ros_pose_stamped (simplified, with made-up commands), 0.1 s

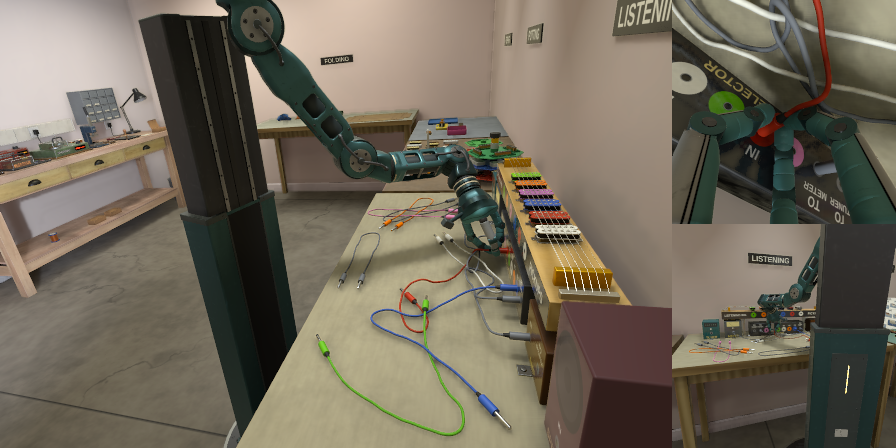R 483 298 43, 38 8 -92, -47 87 -12, 6, tips 0 -19 152, 6 4 151, -7 4 151. Base. Camera 704 -618 505, -56 73 -38, 81 58 -10
pose: {position: {x: 0.4828, y: 0.2976, z: 0.0429}, orientation: {x: -0.251, y: 0.947, z: -0.011, w: 0.199}}
gripper: {position: 0.0064}
thumb: {thumb_x: 0.0000, thumb_y: -0.0186, thumb_z: 0.1521}
index: {index_x: 0.0063, index_y: 0.0037, index_z: 0.1511}
middle: {middle_x: -0.0074, middle_y: 0.0043, middle_z: 0.1511}
base: {forward: 0.0000, left: 0.0000, turn_left: 0.000}

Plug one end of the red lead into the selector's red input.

pose: {position: {x: 0.4885, y: 0.2998, z: 0.0433}, orientation: {x: -0.252, y: 0.946, z: -0.009, w: 0.202}}
gripper: {position: 0.0161}
thumb: {thumb_x: 0.0000, thumb_y: 0.0053, thumb_z: 0.1392}
index: {index_x: -0.0196, index_y: -0.0113, index_z: 0.1302}
middle: {middle_x: 0.0184, middle_y: -0.0106, middle_z: 0.1302}
base: {forward: 0.0000, left: 0.0000, turn_left: -0.001}
